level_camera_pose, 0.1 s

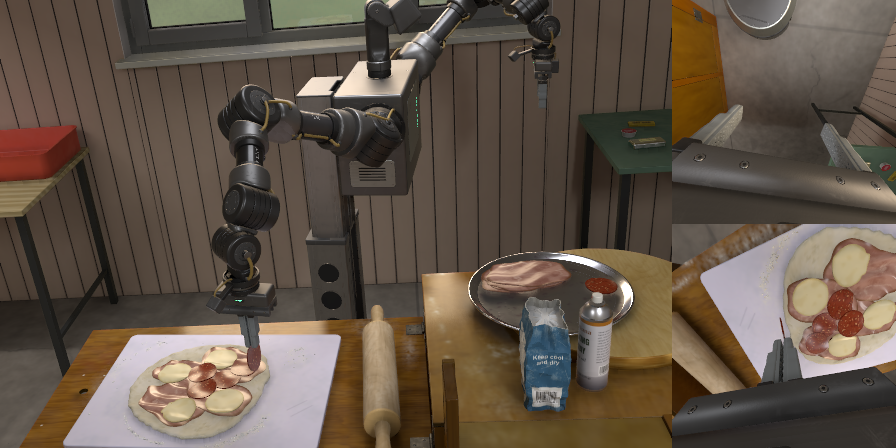R -240 823 1236, 0 100 0, -97 0 26, 2. L 549 670 2163, 0 100 0, 20 0 98, 110. Base. Camera 978, -4 43 90, 100 9 0
R440706559500600500403500526002 L637667791500600500520500598110 B500500500

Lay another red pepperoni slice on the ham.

R420710558498600495403500526000
